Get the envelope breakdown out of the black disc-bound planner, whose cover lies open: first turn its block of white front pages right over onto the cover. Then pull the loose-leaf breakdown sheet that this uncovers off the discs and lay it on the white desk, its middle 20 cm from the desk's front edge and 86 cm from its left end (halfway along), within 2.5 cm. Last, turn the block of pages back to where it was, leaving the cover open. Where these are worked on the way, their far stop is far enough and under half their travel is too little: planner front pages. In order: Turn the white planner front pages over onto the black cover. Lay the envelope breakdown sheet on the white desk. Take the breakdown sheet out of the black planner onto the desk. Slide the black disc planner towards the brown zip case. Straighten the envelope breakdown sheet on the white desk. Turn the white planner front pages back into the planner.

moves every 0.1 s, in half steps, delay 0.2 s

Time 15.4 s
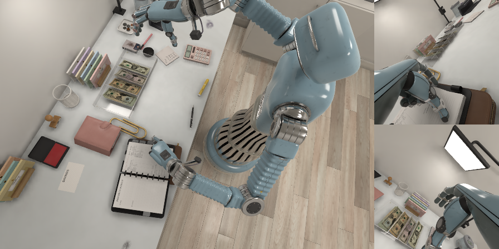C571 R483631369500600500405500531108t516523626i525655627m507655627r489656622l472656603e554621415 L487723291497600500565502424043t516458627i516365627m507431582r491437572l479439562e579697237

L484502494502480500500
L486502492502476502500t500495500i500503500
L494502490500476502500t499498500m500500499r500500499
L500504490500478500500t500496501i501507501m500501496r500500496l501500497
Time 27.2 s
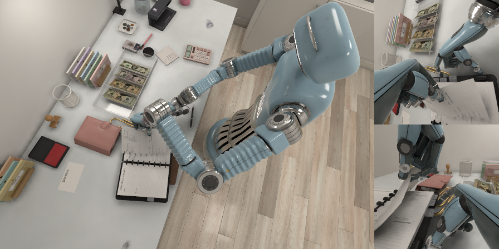C571 R477729318497573432400501505073t516523626i516655627m507569582r490563572l479561563e573705397 L473703306510580440556446437000t518420626i518406627m507426569r490436558l478437551e533673257

Rt500501500
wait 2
Rt500501500
hold
R502498490 L500490500
R504498480500502500500 L500478500
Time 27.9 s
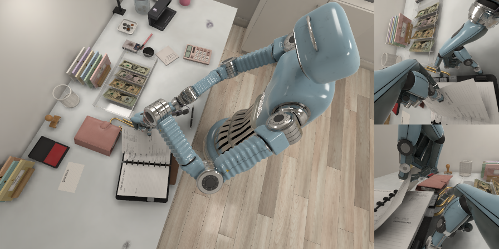C571 R477729318497573432400501505073t516523626i516655627m507569582r490563572l479561563e573705397 L473703306510580440556446437000t518420626i518406627m507426569r490436558l478437551e533673257

R508498472500506500500i501498501 L502466498
R512498468500508500500 L502462498
R514498466500508502500t501499500 L500460500e492470496
R512500466500508502500e502504472 L500464500e492466496
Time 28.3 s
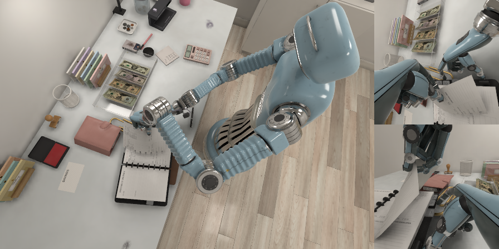C571 R478729314495573432400501508073t516523626i516655628m507569582r490563572l479561563e574706393 L473698305510580440556446437000t518420626i518406627m507426569r490436558l478437551e532671257

R510500470500506500500i501499500e494496484 L500470500e494474496
R508498476500504500500e494494488 L500480502e496480496
R510498508500504500500i501500500e502502510 L502488502e498482496
R515492550500504500500e515508544 L502490502e500484496
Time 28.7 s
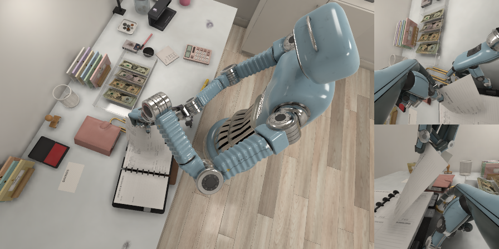C571 R480729308491573433401500513073t516522626i516654628m507569582r490563572l479561563e574707387 L473692306510580440556446437000t518420626i518406627m507426569r490436558l478437551e530664257

R517492588502504500500i500501500e523512570 L502496508e498490498
R519488602502504500500i499501500e527510582 L502500512
R523488604502504498500e529506584 L502504518
R525484604502504498500e537508575 L504508528
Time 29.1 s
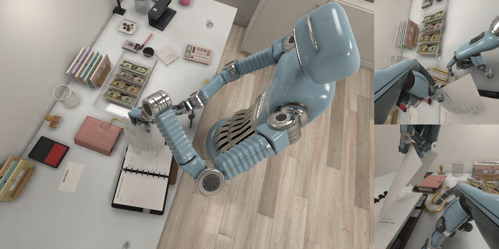C571 R483727320489574434401500517073t517522626i517655628m507569582r490563572l479561563e577709395 L473690306510580440556446437000t518420626i518406627m507426569r490436558l478437551e530661256

R525482604502504500500e541504571 L519518544500506500500
R525482604504504500500 L535528562502514500500
R525480604 L545536573502518500500
R527480604502504498500 L549544581502520500500
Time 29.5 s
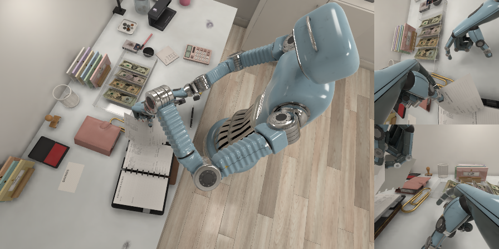C571 R488724339487575435402500520074t517522626i516655628m507569582r490563572l479561563e585711412 L475692313509580440554446436000t518420626i518406627m507426569r490436558l478437551e528663259

R527478604502504498500 L549550585504522500500
R529478602502504500500e545470575 L547552585504522500500
R529478602504504500500 L545556585504522498500
R531476602504504498500 L541558583502520498500
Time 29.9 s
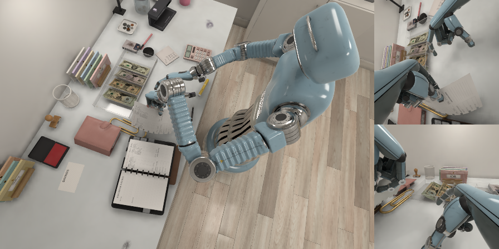C571 R494720362485576437403501523074t517522626i516655628m507569582r490563572l479561563e595708428 L484702330500581441544447428000t518420626i518406627m507426569r490436558l478437551e527670266

R531476602502504498500 L539562583504520500500
R529476602502504500500 L537562581504522500500
R531474602502504500500e559446561 L533560576504522500500
R531474600502506500500e559438557 L529556568504518500500
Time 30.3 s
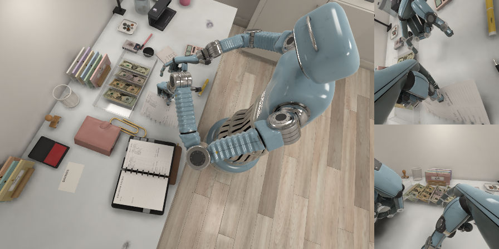C571 R501714387483577439404500527074t517522626i516655628m507569582r490563572l479561563e606700443 L494716351490582443530448420000t518420626i518406627m507426569r490436558l478437551e526678277

R529474594502506500500e557440547 L523546554504514500500
R527476586502504500500 L517536540502512500500m500503500
R519484560 L508526524502508500500t499494498i501504499m500504501r500500501l501501501
R508492526 L502514510t499501500i500497500m500502503r500500502l501500502
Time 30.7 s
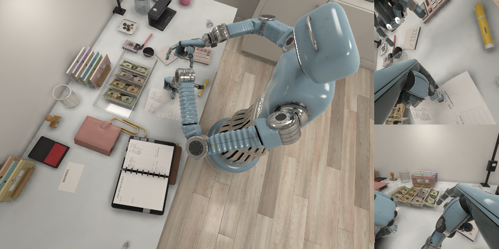C571 R507709408481578441405500531074t517522626i516655628m507569582r490563572l479561563e619687455 L499728365483583446519449416000t517420626i518406627m507426569r490436558l478437551e527685287

L500508498506500500500t500502499i499489501m500504507r500501508l502503507
L500506496512500502500t499506501i498491501m500506512r500503510l501501506
L502506494520500504500t498506500i498488500m500505511r500501510
L502506494528500506500t498505501i499496500l501500502
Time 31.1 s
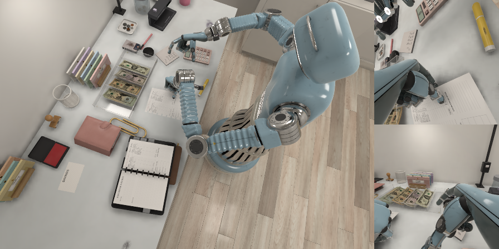C571 R509708414481578441405500531074t517522626i516655628m507569582r490563572l479561563e624682458 L500731367482584449517452414000t518424627i518400627m507427571r490437563l479439555e528687288

L500504492532500508500t498504499i499494500r500498504l501500502
L502504492534500508500i500497500m501499503r500499502l501500502
L502504492536500507500t498506499i500492500m501499502l501500502
L502506492536500507500t498505501i499497500l501500502
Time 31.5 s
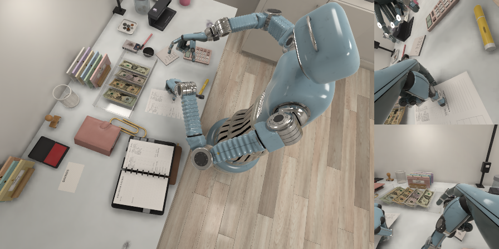C571 R509708413481578441405500531074t517522626i516655628m507569582r490563572l479561563e624682458 L500732367478592468519472406000t518429628i516393627m506432580r491437571l479439559e534692278

R500500498 L502506492534500508500t499510501i500491500m500500501l500500502
L502506492534500506500t499507501i499492500l500500502
L502506494524500504500t500505499i500492500
L500506496510498502500t501496497i500499500
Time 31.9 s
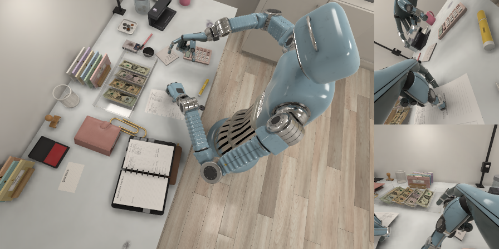C571 R509708413481579441405500531074t517522626i516655628m507569582r490563572l479561563e624682458 L500733367473596490520496402010t516436629i516388627m507431581r491437572l480439561e544698265

L500506498t501494497i501503500
Ll501500500
Lt500496498i500503500
hold
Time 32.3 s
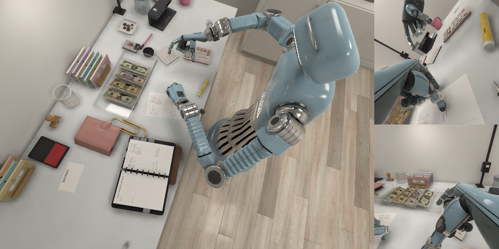C571 R509708413481579441405500531074t517522626i516655628m507569582r490563572l479561563e624682458 L500733367471596501520507402013t517436627i516383627m507430582r491437572l479440563e549701262

Lt499503499
Lt499505500
L500502502t498510500i500496500
L498502506t498512500
L496504510t498513500i500495500
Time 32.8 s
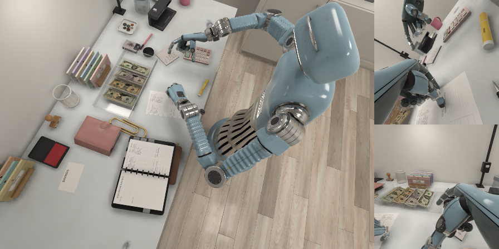C571 R509708413481579441405500531074t517522626i516655628m507569582r490563572l479561563e624682458 L501733367471596501520507402008t517432626i516385627m507430582r491437572l480439563e549701262

L494504516t498515500i500496500
L492504518t498515500i500496500
R500500502 L494504516t498516499i500495500
L496502512t498513499
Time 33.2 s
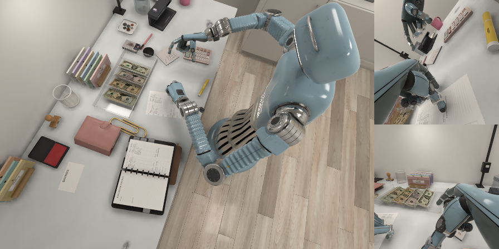C571 R509708413480579441405500531074t517522626i516655628m507569582r490563572l479561563e624682458 L500733369471596501520507402018t517440627i516380627m507432582r491437572l480439563e548701264

L496490506t499510499
L498472500t500499500i500504500
L500450496t500493500
L500444496t500499500i500502500m500500499
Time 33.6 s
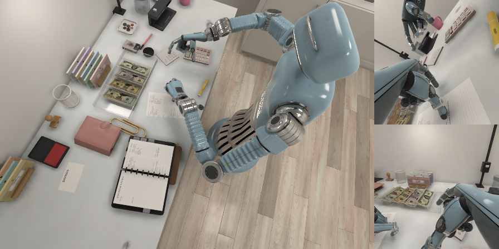C571 R509708414481579441405500531074t517522626i516655628m507569582r490563572l479561563e624682458 L499731372471596501520507402034t515453628i516375627m507431582r491437572l480439563e547701267

L498464498t500496500i500505500m500500497r500500497l500500498
L500488500t500495500i500501500m500500499r500500499l501500500
Lt500495500
Lt500495500r500500501
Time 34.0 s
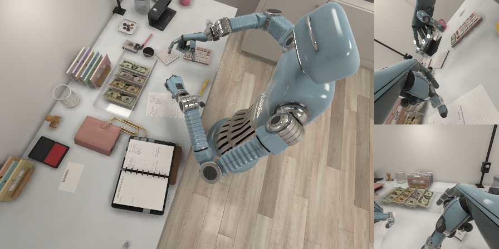C571 R509708413481579441405500531074t517522626i516655628m507569582r490563572l479561563e624682458 L499723371471596501520507402027t516449628i516380627m507431582r491437571l479439562e543698266

L500500500t499500500i500501500
R500502500 L500502500t500497500i500499500l500500501
Re502494494 Lt500499500i501502500m500501499r500500499l500500499e508492500
Re504488490 Lm500501496r500500497l500500497e514482500
R502500498e504484488 Li500502500r500501496e516476502
